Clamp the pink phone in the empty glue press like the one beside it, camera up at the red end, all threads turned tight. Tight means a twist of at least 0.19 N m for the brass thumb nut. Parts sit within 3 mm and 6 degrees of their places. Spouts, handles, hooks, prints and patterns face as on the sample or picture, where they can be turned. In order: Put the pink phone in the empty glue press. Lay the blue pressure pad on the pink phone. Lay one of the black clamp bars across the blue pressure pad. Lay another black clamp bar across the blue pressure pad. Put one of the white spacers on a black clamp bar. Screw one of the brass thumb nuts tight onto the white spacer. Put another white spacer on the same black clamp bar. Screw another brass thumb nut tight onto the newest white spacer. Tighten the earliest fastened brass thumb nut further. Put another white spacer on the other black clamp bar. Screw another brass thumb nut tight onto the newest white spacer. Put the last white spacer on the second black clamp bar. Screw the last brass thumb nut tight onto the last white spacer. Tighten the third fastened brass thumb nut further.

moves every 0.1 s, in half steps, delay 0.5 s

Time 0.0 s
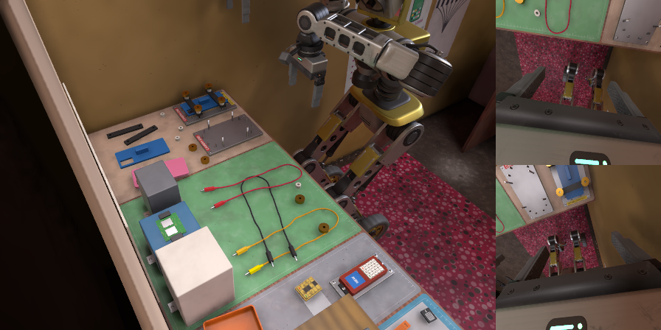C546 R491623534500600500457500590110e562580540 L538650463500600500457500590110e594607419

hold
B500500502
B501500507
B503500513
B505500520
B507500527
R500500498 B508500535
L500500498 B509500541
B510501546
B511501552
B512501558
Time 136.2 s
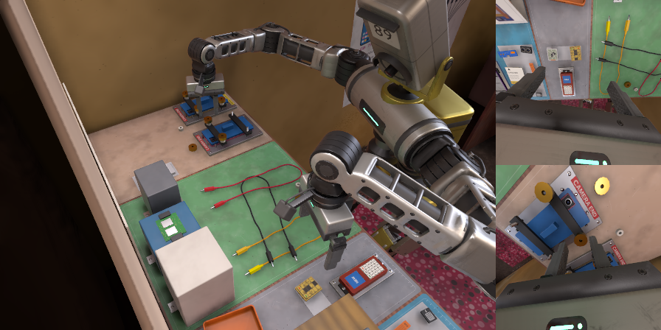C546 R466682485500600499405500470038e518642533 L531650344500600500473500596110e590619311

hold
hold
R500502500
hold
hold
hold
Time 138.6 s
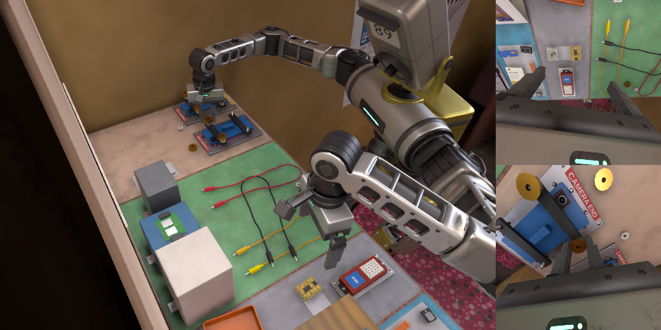C546 R466690485500600500400500505026e518645533 L531650344500600500473500596110e590619311

R502500500498606500500
R502500500498608500500
R502500500498608500500
R502500500498606500500
R502500500498606500500
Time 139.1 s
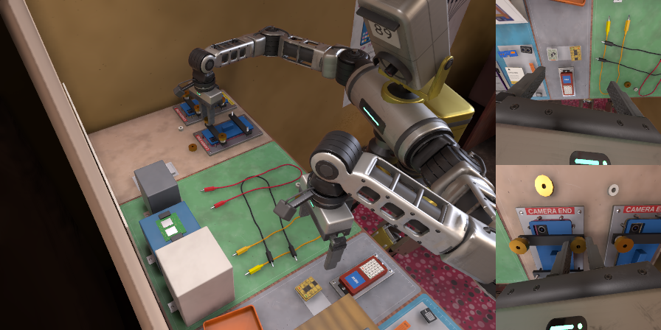C546 R466690485500600500447500585026e518645533 L531650344500600500473500596110e590619311

R502500500498606500500e502496502
R500500500498602500500
R500500500498578500500
R500500500498552502500
R500500500498528502500
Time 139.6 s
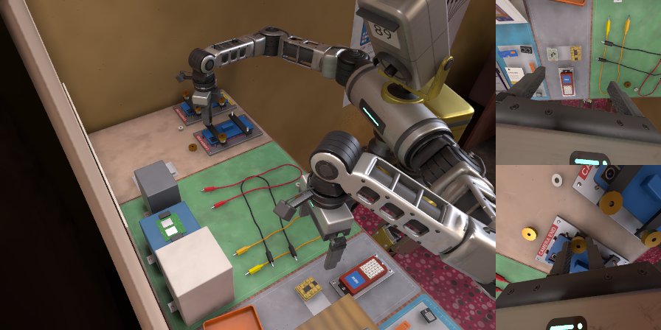C546 R466690485500600501531499595026e518645533 L531650344500600500473500596110e590619311

hold
hold
R500500500500504502512
hold
hold
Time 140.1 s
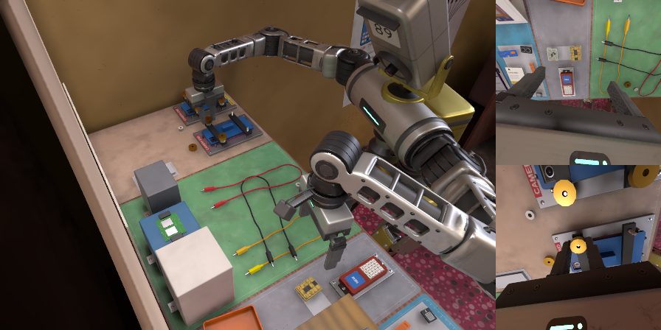C546 R466690485500600500588500548026e518645533 L531650344500600500473500596110e590619311

hold
R500496500
R502480498
R507464493
R530464469500492500500
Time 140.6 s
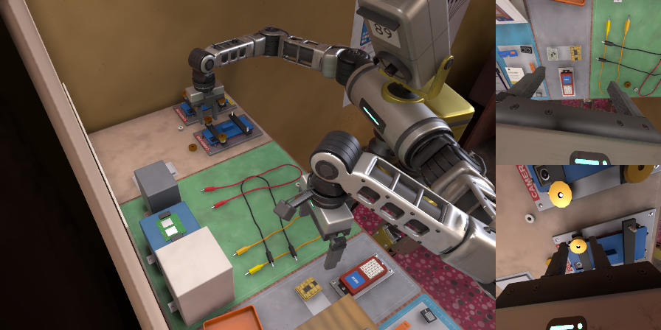C546 R466690485500600500589500546038e518645533 L531650344500600500473500596110e590619311

R559472444500486498500
R574486431500482500500e493492495
R579494429500482500500
R579500427500482500500
R579500427500480498500
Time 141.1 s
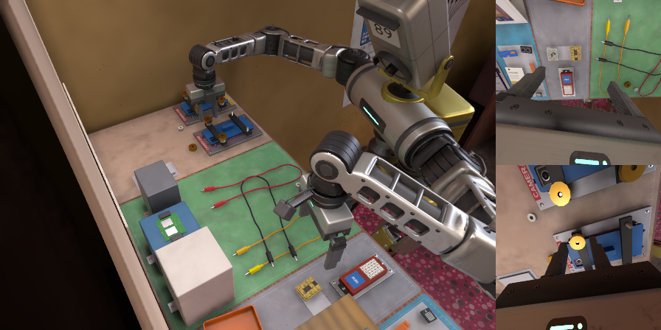C546 R467685484499600500589501545038e518644533 L531650344500600500473500596110e590619311

R579500427500480498500
R579500427498482498500
R579502425498482500500e470494452
R577500427500482500500
R577500427500482500500
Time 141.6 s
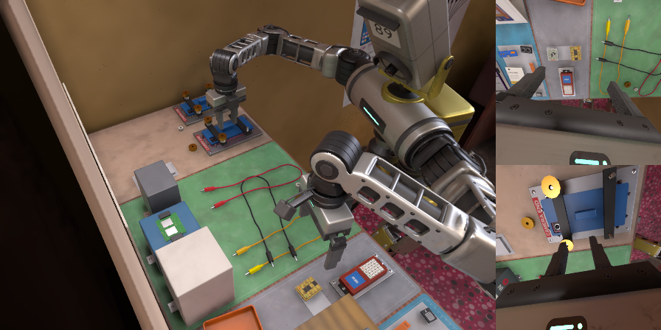C546 R487682465499600500580501559038e515643529 L531650344500600500473500596110e590619311

R579500427498482498500
R579500427498480498500
R577500427500480500500
R577506427500482500500
R574514431498482500500
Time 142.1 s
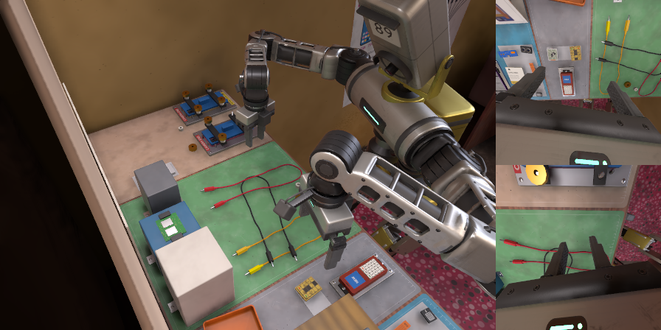C546 R508682446499600500569500572038e507642515 L531650344500600500473500596110e591619311

R556528450498484500500e497504430
R532538469500488500500
R515528487
hold
hold
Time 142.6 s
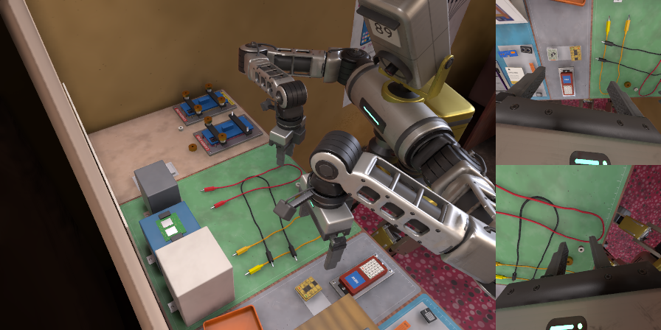C546 R529683427499600500555500583038e502641490 L531650344500600500473500596110e590619311

hold
hold
R498528502500500500490
R497556504
R499560504
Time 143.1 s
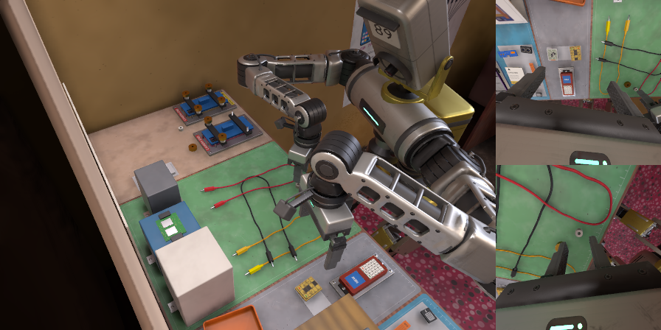C546 R535689421499600500549500587038e502643484 L531650344500600500473500596110e590619311

R500544502
R500524500
hold
R500500500
hold
R500500500500500500472
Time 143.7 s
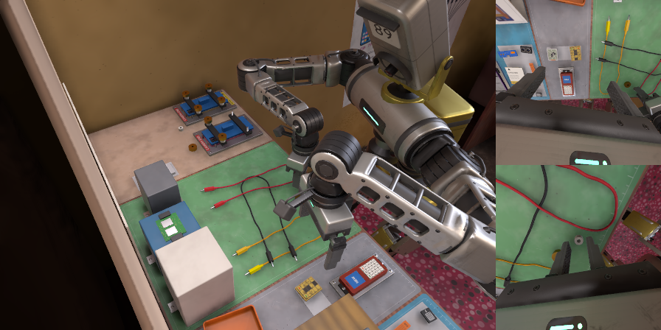C546 R535699422500600500549500587028e502649486 L531650344500600500473500596110e590619311

hold
hold
hold
R500496500
R500480500
R498458502
